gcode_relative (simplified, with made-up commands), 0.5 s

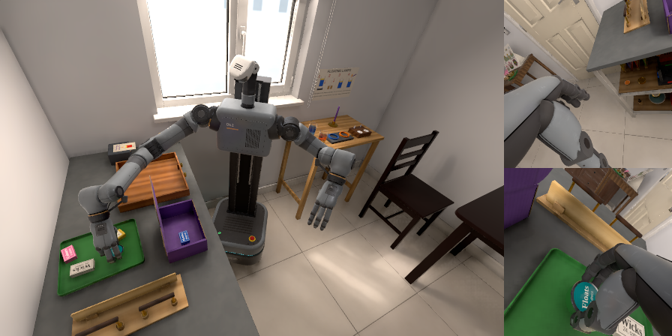R 692 -372 46, -1 1 -100, 83 55 0, 47, tips 17 13 124, 26 76 125, 6 77 125, -13 40 62. L 481 358 202, 0 0 -100, -94 34 0, 96, tips 17 13 122, 29 -106 123, 6 -107 125, -18 -107 121. Base. Camera 1098 133 860, -78 -6 -62, -14 99 9

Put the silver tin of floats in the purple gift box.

T1 G91 G1 X0.0 Y0.3 Z28.2 A0.0 B0.0 C0.0 S32.5
T1 M100 (ring) -0.1 0.0 -3.2
